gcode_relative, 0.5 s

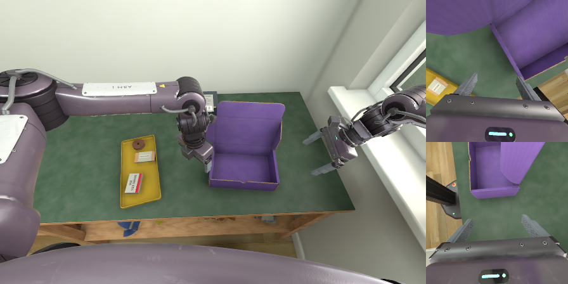R 484 -295 134, -2 46 -89, 100 3 0, 110. L 447 93 103, 0 0 -100, -59 -81 0, 88. Base. Head 6 54. Camera 129 5 673, 58 6 -82, 10 -100 0

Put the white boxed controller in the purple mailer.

T2 G91 G1 X-33.9 Y112.0 Z5.8 A-0.1 B0.0 C-19.7 S88.3
